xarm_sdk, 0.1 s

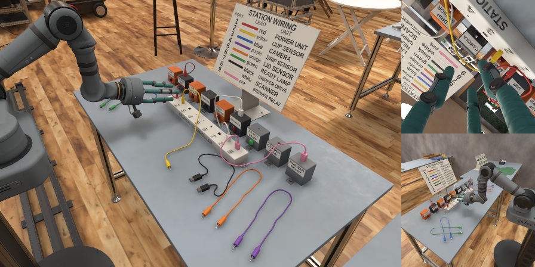R 641 129 128, 95 -7 -30, -30 5 -95, 45. Base. Camera 178 -742 694, 45 64 -62, 82 -57 0
arm.set_servo_cartesian([641.3, 129.1, 128.1, -107.4, 1.8, -94.9])
arm.set_gripper_position(301)
base.move(0.0, 0.0, 0.0)

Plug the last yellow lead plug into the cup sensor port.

arm.set_servo_cartesian([641.3, 115.6, 130.6, -114.4, 20.3, -104.1])
